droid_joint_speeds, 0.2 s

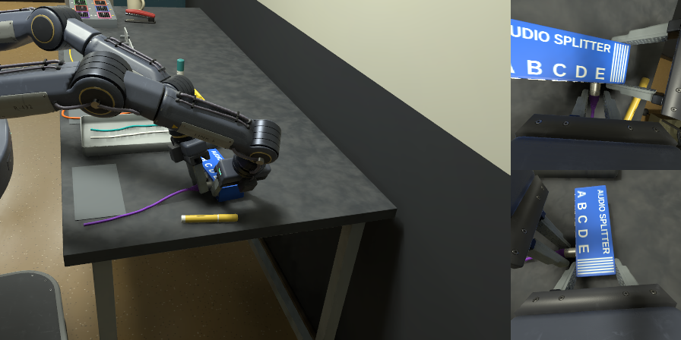R joints 21 70 -3 33 15 85 63, 634 -313 28, -3 56 -83, 100 5 0, 65. L joints -42 90 -5 29 -10 56 50, 571 -283 27, 22 -24 -95, 5 -97 26, 27. Torso joints 514. Camera 247 -1177 644, 40 76 -51, 91 -41 10

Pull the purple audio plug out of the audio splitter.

[0.00, 0.00, 0.00, 0.00, 0.00, 0.00, 0.00, 0.50, 0.00, 0.00, 0.00, 0.00, 0.00, 0.00, 0.00, 1.00, 0.000]
